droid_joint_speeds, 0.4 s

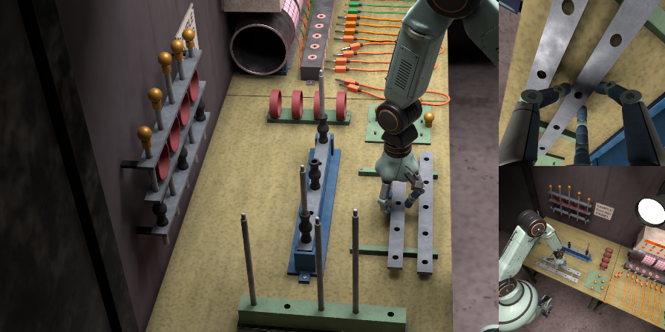R joints 23 34 127 13 13 -35, 333 -151 35, 0 0 -100, 100 0 0, 42, tips 0 -27 147, 25 15 148, -26 15 148. Torso joints 289. Base. Camera 322 1302 1319, 18 -76 -63, -98 -17 -8

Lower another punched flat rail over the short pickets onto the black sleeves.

[-0.03, -0.43, -0.16, -0.26, 0.58, 0.33, 0.81, 0.000, 0.000, 0.000, 0.000, 0.000, 0.000, 0.000, 0.000, 0.000, 0.000, 0.000, 0.000, 0.000]
